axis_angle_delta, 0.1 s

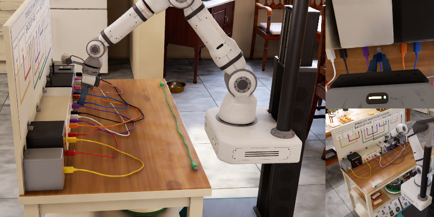R 668 -63 811, 28 0 -96, 2 -100 0, 14. Base. Camera 555 1654 1471, -11 -92 -37, -99 11 3

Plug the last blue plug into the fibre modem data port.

position: 1.1 0.1 0.0; gripper: 0.0
base: 0.0 0.0 0.0
